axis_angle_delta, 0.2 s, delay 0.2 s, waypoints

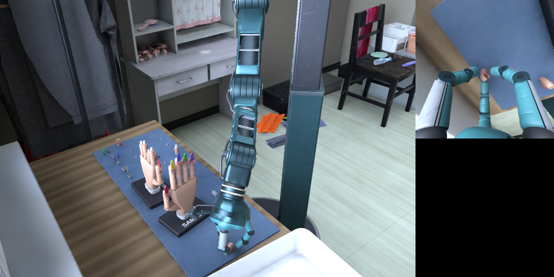R 63 607 34, 0 0 -100, -22 -98 0, 26, tips 0 -22 152, 19 11 152, -18 11 153. Base. Camera -41 1267 783, 19 -82 -53, -98 -20 -4

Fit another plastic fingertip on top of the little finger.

position: 0.0 0.0 0.0; rotation: 0.91 0.32 -0.27 0.1; gripper: 1.7; thumb: 0.0 0.4 0.0; index: -0.4 -0.2 0.0; middle: 0.5 -0.3 0.0
base: 0.0 0.0 0.0
